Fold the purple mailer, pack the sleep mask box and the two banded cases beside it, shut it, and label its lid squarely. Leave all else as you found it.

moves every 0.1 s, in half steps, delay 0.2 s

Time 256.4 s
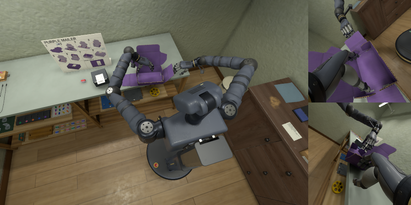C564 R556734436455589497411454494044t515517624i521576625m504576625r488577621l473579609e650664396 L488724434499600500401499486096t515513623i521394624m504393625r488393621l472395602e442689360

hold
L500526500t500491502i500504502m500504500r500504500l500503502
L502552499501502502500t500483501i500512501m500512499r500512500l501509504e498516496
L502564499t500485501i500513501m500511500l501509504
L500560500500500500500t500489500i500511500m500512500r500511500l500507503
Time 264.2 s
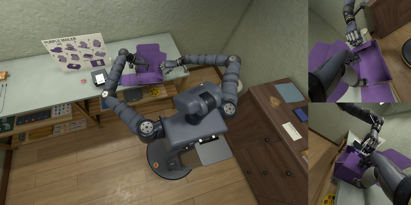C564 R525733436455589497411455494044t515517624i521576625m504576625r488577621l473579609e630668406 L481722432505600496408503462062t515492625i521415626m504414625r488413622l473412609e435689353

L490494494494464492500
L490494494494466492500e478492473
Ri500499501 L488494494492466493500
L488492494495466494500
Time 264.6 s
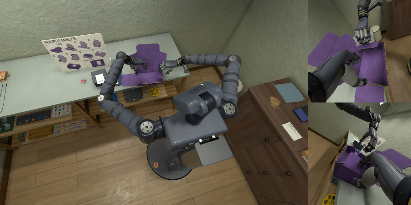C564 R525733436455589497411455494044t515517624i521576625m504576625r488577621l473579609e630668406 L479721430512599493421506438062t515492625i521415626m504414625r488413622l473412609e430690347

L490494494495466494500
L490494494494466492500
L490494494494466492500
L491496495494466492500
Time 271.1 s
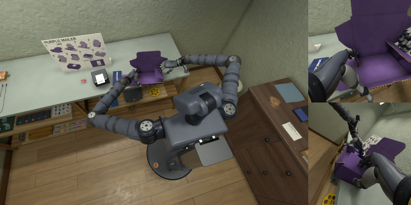C564 R526733436455589497411455494044t515517624i520576625m504577625r488577621l473579609e630668406 L475740426554582519522508403096t519531612i523382618m502380618r488384616l472388596e418696321

L496506511t496495502i498504502m502504501r500504503l500504503
Rm499499500 L495504509
L495502509
L495502509t496495503i498503502m502502502r500502501l500502501
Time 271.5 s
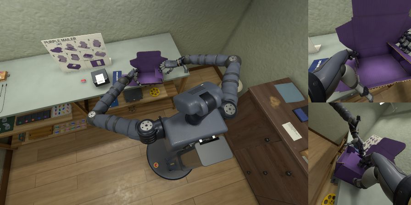C564 R526733436455589497411455494044t515517624i521576625m504577625r488577621l473579609e630668406 L475740427554582519522508403096t520530613i523387619m502384619r488388619l472392599e418696322

L495502509t497496502i498504502m501503502r500502501
L498500505t498496502i498504502m501504502r500503501l500502502
L500500504t499496502i498504502m501504502r500504501l500502502
L499502503t499496502i498504502
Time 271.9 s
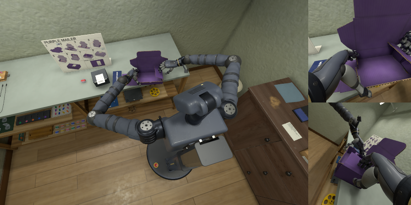C564 R526733436455589497411455494044t515517624i521576625m504576625r488577621l473579609e630668406 L473739428554582520522509403096t517523617i523390621m503387621r488391621l472394601e419696322

Rm501500500 Lt499496501i499504502m501504502r500503501l500502501
Lt499496501i499504502m501504502r500502500l500502501
Lt499497501i499504502m501505502r500502500l500501501
Lt499497502i498505502
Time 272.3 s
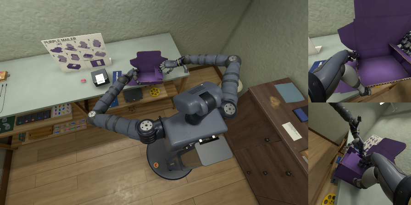C564 R525733436455589497411455494044t515517624i521576625m504576625r488577621l473579609e630668406 L473739429554582520522509403096t516519619i522392623m503389622r488395622l472398603e419696322

Ri500499500 Lt499495502i498505502m501505502r500501500
Lt499497501r500502500l500501500
Lm502505502r500503500l500502501
Lt500501500
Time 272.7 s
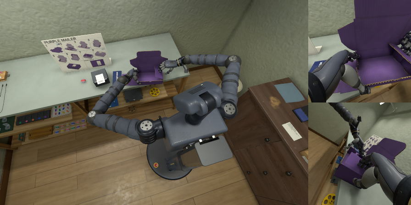C564 R525733436455589497411455494044t515517624i521576625m504576625r488577621l473579609e630668406 L473739429554582520522509403096t516515620i522396625m502391624r488397622l472398604e419696322

Rm499501500 Lt500498501i498503501m502505502
R503502501 L501506502t500494502i498505501m502506501
R505502502 L501508502t500497501i498503501m502505501
Ri499499500 L500510500497500499500t499497501i498504501m502506501r500502500l500501501
L500510500t499497501
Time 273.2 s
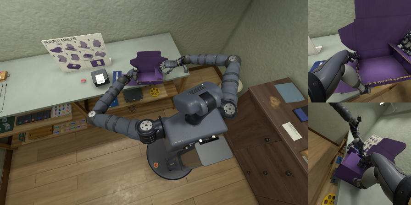C564 R526733436455589497411455494044t515517624i521576625m504577625r488577621l473579609e630668406 L473739429554582520522510403096t516514621i522397625m502392625r488400622l472400605e419696322

Rm500499500 L500510500t499498501i498503501
Lt499501500i498501501
hold
Lt499502499i498501500m501504500
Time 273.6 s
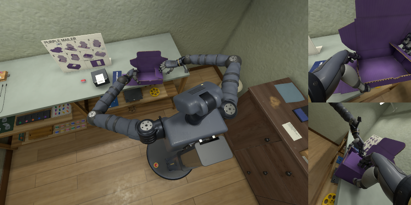C564 R526733436455589497411455494044t515517624i521576625m504577625r488577621l473579609e631668406 L473739429554581521522510403096t516512622i523399626m502393625r488401621l473402606e419696322

Lt500502499i498500500
Li498495498m501498499r500493500l499495498
Lt500501500i498494498m502498500r500490499l499491495
Lt500499501i498493497m502498500l500495497
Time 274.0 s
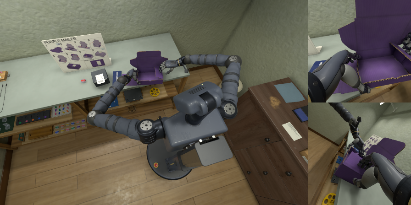C564 R526733436455589497411455494044t515517624i521576625m504576625r488577621l473579609e631668406 L473740429554581521522510403096t515515621i523399626m502394624r488401622l473402606e419697322

L501506502i497493497l500496497
Ri501500501 Lt500499501i497494497m503500501l500498499
Li497494497
Lt500499501i497494497
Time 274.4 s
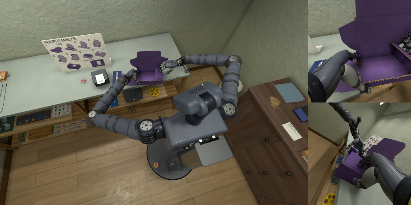C564 R526733436455589497411455494044t515517624i521576625m504576625r488577621l473579609e631668406 L473740429554582520522509403096t515515621i522395624m502390624r488392621l472395601e419697322

Li497494496m503503501
Li497495496
Ri500500499 Lt501497501i497494496m504504501
Li497493495m504506501
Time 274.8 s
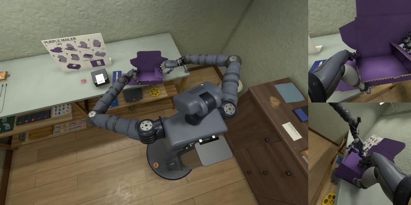C564 R526733437455589497411455494044t515517624i521576626m504576625r488577621l473579609e631668406 L473740429554582520522509403096t515516622i522393624m503389624r488392621l472394601e419697322

hold
Li496493497m504509502
Rm501501500 Li496495498m505511502
Li496496499m505512503
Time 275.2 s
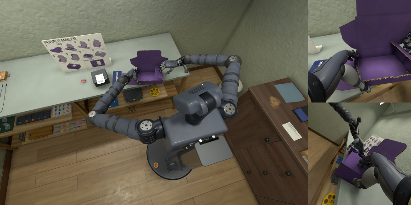C564 R526733437455589497411455494044t515517624i521576625m504576625r488577621l473579609e631668406 L473740429554582520522509403096t516513623i522391621m503386623r488392621l472394601e419697323

R493506499500504500500 Lm505513503
R486510498500510500500i499500500 Lt499500500m505514503
R483514497500508500500 Li495496499m505515503
R484514499m500501501 Lm505516503
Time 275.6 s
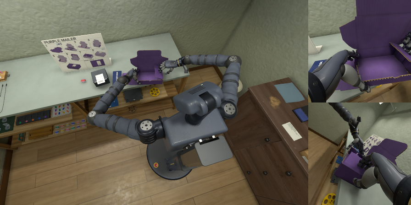C564 R525733436455589498411454496043t515517624i521575625m504576625r488577621l473579609e631668406 L473740429554582520522509403096t515513622i522391622m503386623r488392621l472394601e419697323

R482516500i500502500 Lt500500499m505517502
R482520500i500501500m499501501 Li495497498m506517502
R487524500m499501501 Lm506517502
R489526501 Lt500501500m506517502
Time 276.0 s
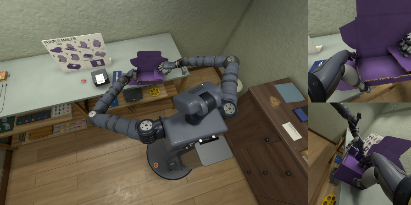C564 R522736436454589499411454498044t515517624i521576625m504576625r488577621l473579609e629670407 L473740429554582520522509403096t515514622i522392623m503388624r488392621l472394601e419697323

R489530501 Li494494497
R487534502m500499500 Lm506518502
R490526502r500499500l500499500
R494514501t501510499i500497500m500497499r500495500l500495500 Li494493497m506519502
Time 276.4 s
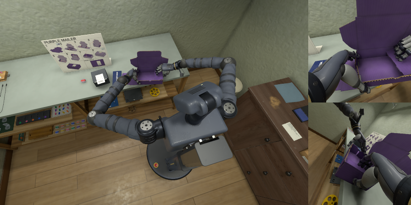C564 R519742436454589499411454498047t514515624i521577625m504578626r488577621l473579609e626675408 L473740429554582520522509403096t515515622i522394624m503389624r488392621l472394601e419697323

Rm500498499
Lm507520502
Rr500499500
Li493493496m507520502
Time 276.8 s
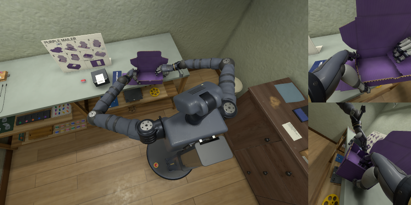C564 R519744436455589499411455499046t514515624i521576625m504577625r488574622l473574609e625677408 L473740429554582520523509403096t515514622i522393624m503390624r488392621l472394601e419697323

hold
R498500501499502498500 Li493492496m507521502
R504494503
R505494502500500496500
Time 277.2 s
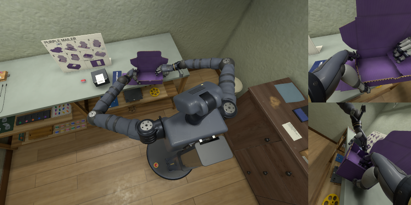C564 R519744436455589499411455499046t515515624i521576625m504577625r488575622l473574609e625677408 L472740429554582521523509403096t515515622i522394624m503390624r488392621l472394601e419697323

R505498502501500493500r500498499 Lm508522502
R504502500501500493500i500497500m500497500l500499500 Li492491495
R504502500499500494500i500496500
R505504502499502494500 Lm508522502
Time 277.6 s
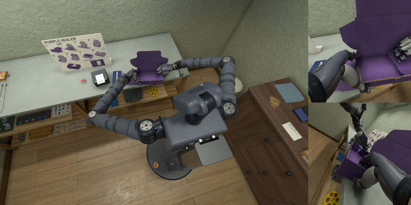C564 R520744436459591499409459499043t515518624i521576625m504577625r487575622l473574609e624673408 L472740429554582521523510403096t515515622i522394624m503390624r488392621l472394601e419697322

R504504503500502491500t500506500m500497500l500499500 Lt500499501
R504504500500500491500t500506500i500496500l500498500 Li492489495
R504502500501500493500m500497500r500498500 Lt500498501i491488494m508523502
R504504500499500494500t500507499i500495499m500496499r500500501l500498500
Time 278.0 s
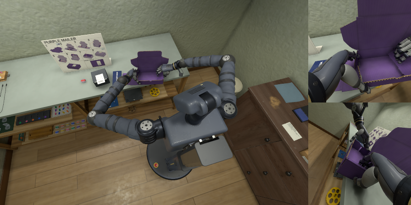C564 R521744436464593500407464499039t515520624i521574625m504575625r487574621l473573609e622670408 L473740429554582521522510403096t515516622i522394624m503390624r488392621l472394601e419697323

R504504500498500492500t500508499i500493499m500495500l500497500 Lt500496501
R505504502500500491500t500508498m500495499r500499500 Lt500497501i491488494m508524502
Rt500508498i500493498m501495499l500498500
R503500501501500497500t500509498i500493498m501495499r500498499l500498500 Li490487493
